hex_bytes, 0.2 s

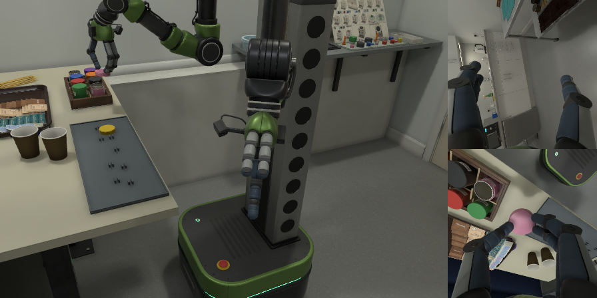R -393 391 1221, -6 99 -9, 87 1 -49, 29, tips 0 -23 145, 12 23 147, -12 24 147. L 58 354 486, -14 46 -88, 7 89 45, 126, tips 0 75 145, 12 -74 147, -12 -74 147. Base. Camera 1306, 1 50 87, 100 -3 0

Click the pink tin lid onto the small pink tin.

9296218478187A4819E21800800800800800800800800800800800800800800800000800800800800800800800800800800800800
